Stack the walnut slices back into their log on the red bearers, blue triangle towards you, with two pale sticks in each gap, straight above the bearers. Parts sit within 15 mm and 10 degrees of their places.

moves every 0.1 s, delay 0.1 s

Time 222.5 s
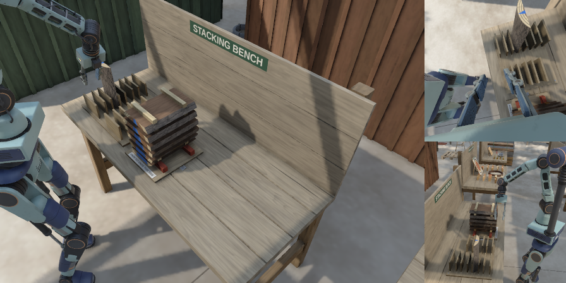C543 R366700563470590533574500567049e324585507

B465526500
B469523500
B474519500
B480515500
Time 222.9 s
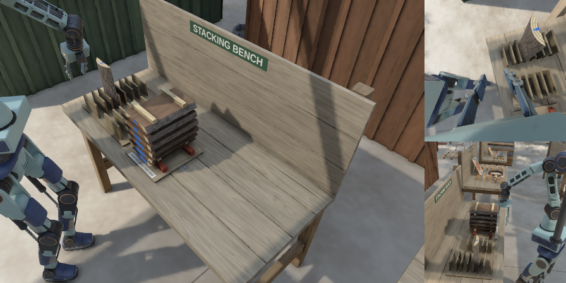C543 R348700572470590532574500567049e306585517

B486510500
B492506500
hold
hold
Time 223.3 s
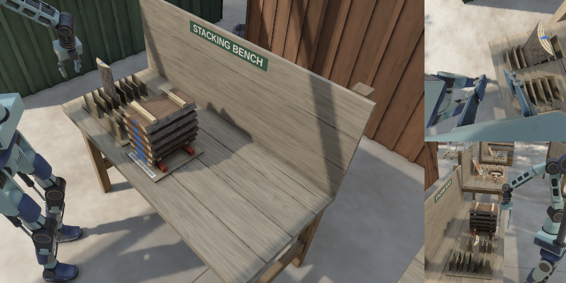C543 R341700577470590532574500567049e299585521

R504498512498500498500
R508497526495500496500
R511499538493500494500
R515502544492500492500
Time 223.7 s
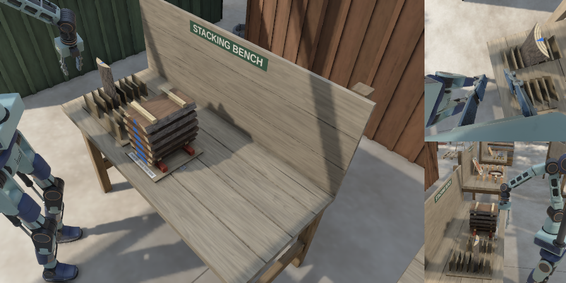C543 R343699582473592529574500567049e300585523

R516504546491500491500
R516506547490500490500
R515508546491501490500
R515509546492501491500e501523544
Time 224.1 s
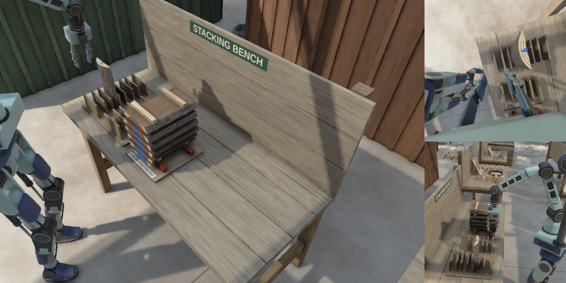C543 R350701601485598515574501568049e303591538

R515510545493500492500
R515510542493500493500
R512509533495500494500
R508507523498500496500
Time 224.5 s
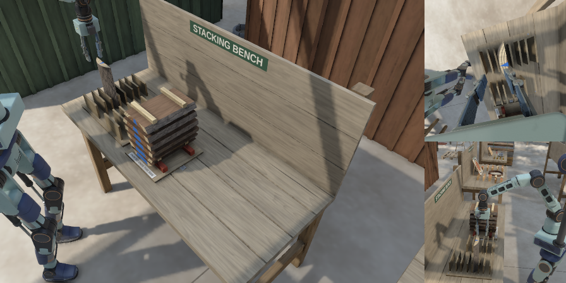C543 R356705621496600502574501567049e304603558

R504504511
hold
hold
hold
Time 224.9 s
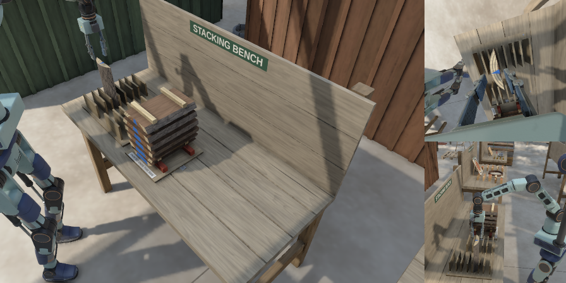C543 R359707627500600500574500567049e306608563

R501510499
R502521498
R502526498
R500525499
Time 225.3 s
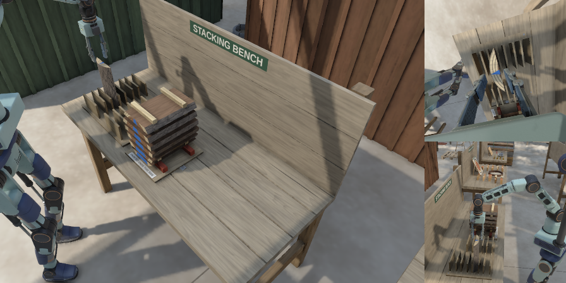C543 R359711627500600500574500567049e306609564

R500520500
R500516500e499506506
R500509500
hold
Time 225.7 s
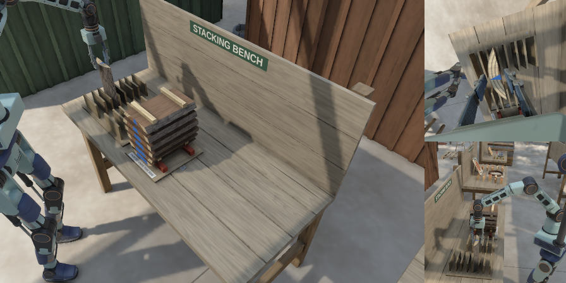C543 R359720626500600500574500567049e307612566

hold
hold
R500500500500500500460
R500500500500500500460
R500500500500500500460
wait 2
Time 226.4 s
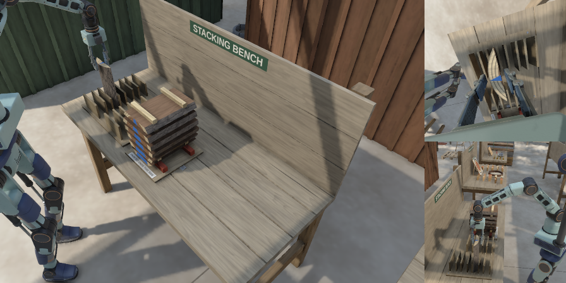C543 R359721626500600500574500567049e307612567

R500500500500500500460
R500500500500500500465
hold
hold
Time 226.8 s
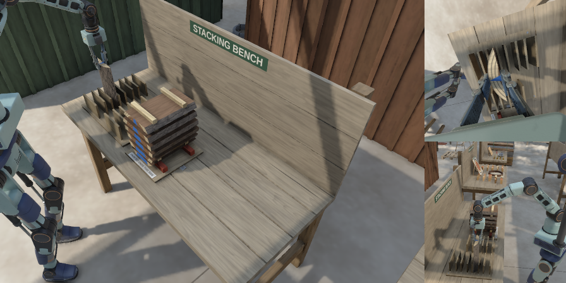C543 R359721626500600500574500567027e307612567

hold
R500497500
R500486500
R500471500
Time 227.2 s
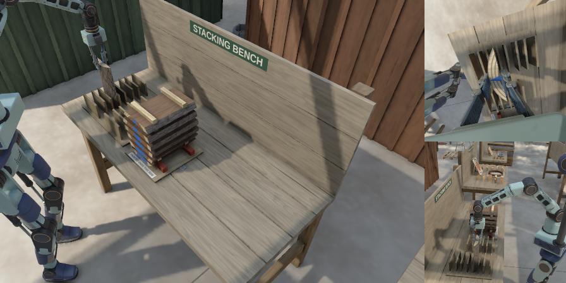C543 R359721626500600500574500567027e307612567

R501458500
R500452499
R500449500
R501455498500501500500
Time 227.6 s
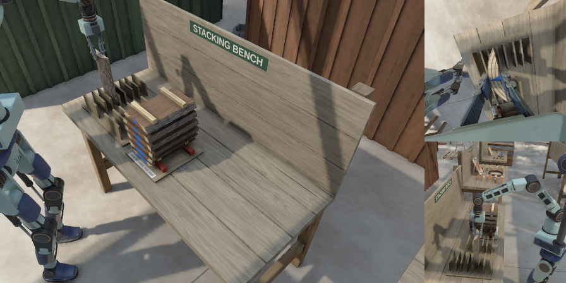C543 R359705626500600500574500567027e306607562

R507466493500505500500
R514475487499511501500e502497496
R522481477498519503500e508501497
R529483471498525505500e515503496
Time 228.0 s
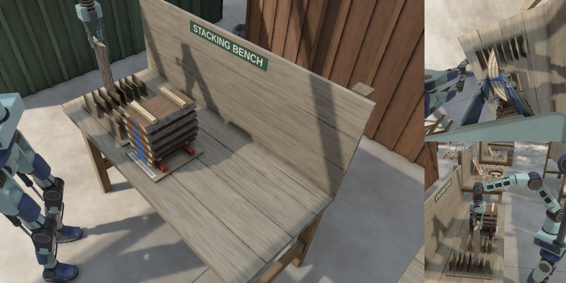C543 R362690623499600499579502561027e306604559

R533483466498530505500
R534482465498533506500
R532483466498533506500
R531484469499532506500
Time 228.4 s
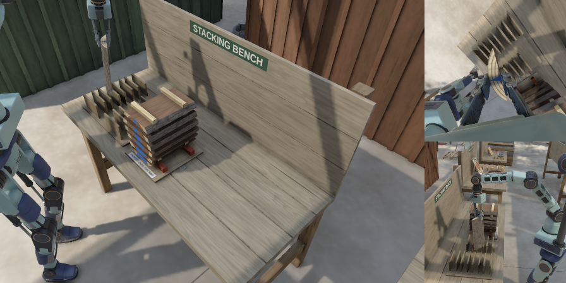C543 R375682609488599498597512521027e314606556

R529484470500532506500
R529484470501533506500
R528485472502532506500
R528485473503532506500
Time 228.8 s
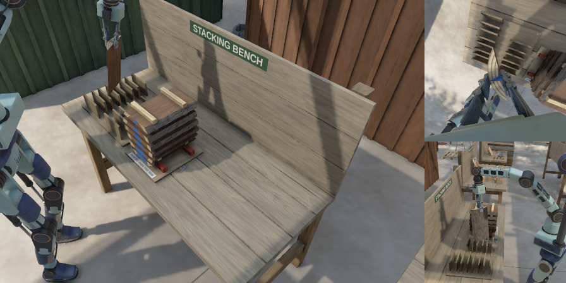C543 R389676596479598507593522471027e325608551

R527485473503532505500
R527485472504532505500e511499485
R527484472504533505500e509497484
R528485472504533504500e507495482
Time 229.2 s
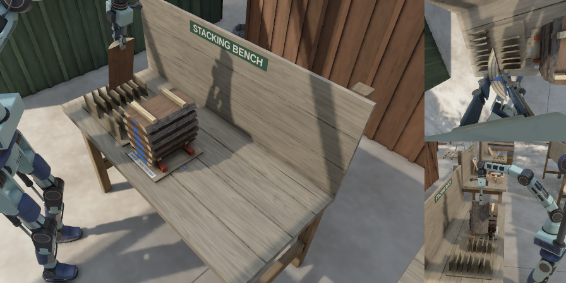C543 R401669584478595523566532432027e332608543

R528485473505532503500e503493482
R528485472506532502500e500492483
R529484470506533501500e497491484
R529485470506533501500e496491487
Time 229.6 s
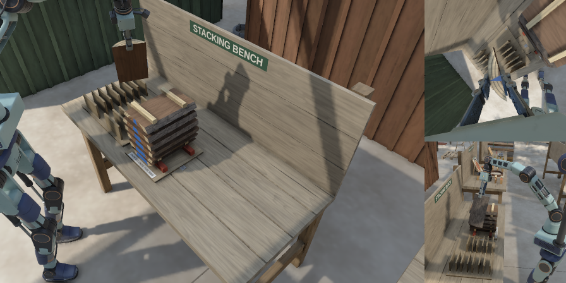C543 R414663572490591539523541412027e334605536

R530485470506532500500
R532486467505533499500
R532487465504532499500
R533487463503533500500
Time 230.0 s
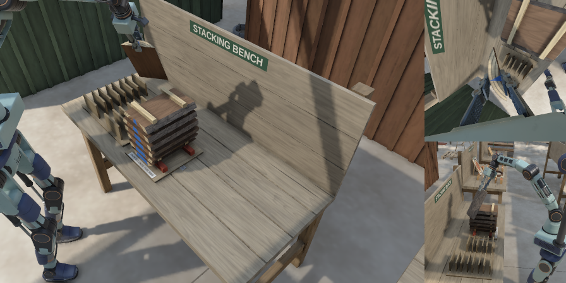C543 R428658558512588546478548415027e331601530

R532488463501530500500
R529490466500525499500
R523493474501519499500
R516496482501513499500
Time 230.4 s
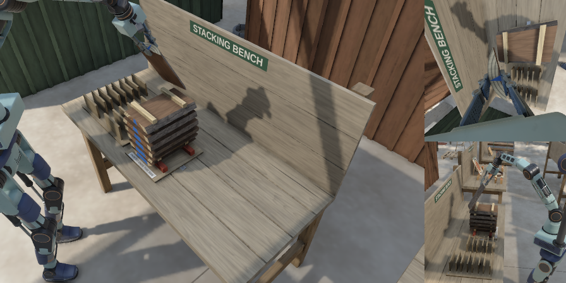C543 R442653542532587537443549434027e333602529

R508498491501506499500e502503502
hold
hold
R499498500501500499500
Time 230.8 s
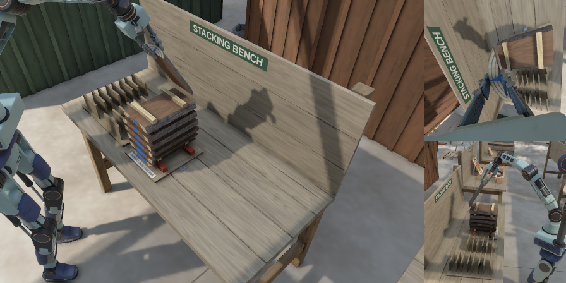C543 R446653537536587533436549441027e335603529

hold
R499499499
R498507497502500498500
R496515495503500497500
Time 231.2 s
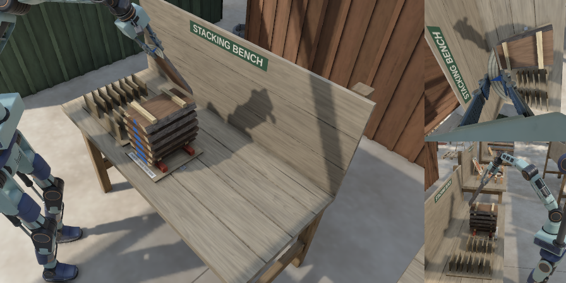C543 R446653537536587534436549441027e335603529

R493518493504500496500
R490517490504500495500
R487515488505500494500
R484514486507499493500
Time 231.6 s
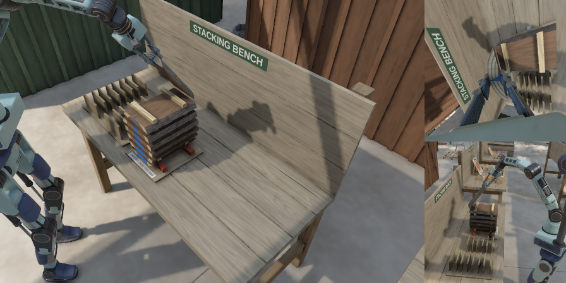C543 R444661534542583538439556444027e329599528

R482516484509499492500
R480520481509500491500
R478523481510500489500e488491483
R478526482512499488500e498496484
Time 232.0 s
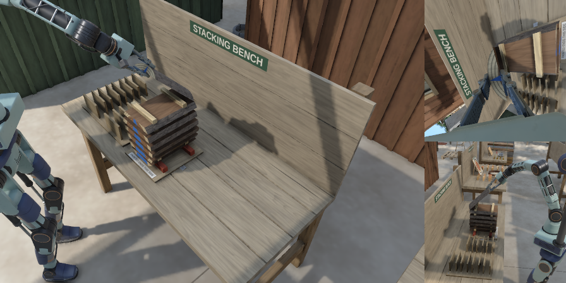C543 R436669527552571547448571452027e320592520

R480530483512499488500
R483531484511499488500
R484532487512500487500
R487531488512500489500
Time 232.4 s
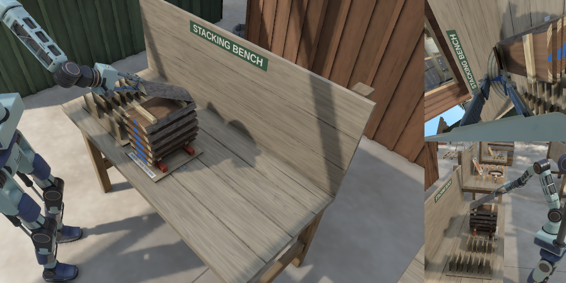C543 R427682520564549559464587467027e324593514

R490530490511499489500
R491532491512500488500
R493531493511500489500
R494527495509500491500
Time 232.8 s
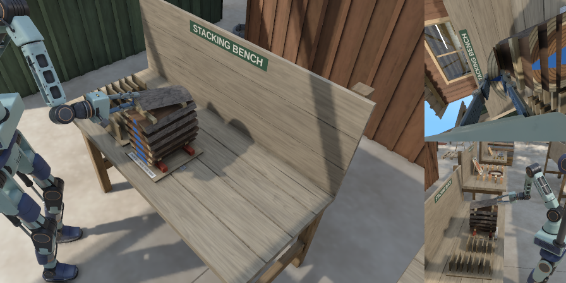C543 R423696515572523566483597485027e344607507

R496522497507500493500
R497517499505500495500
R498512499503500497500e510519485
R499508500502500499500e504511484
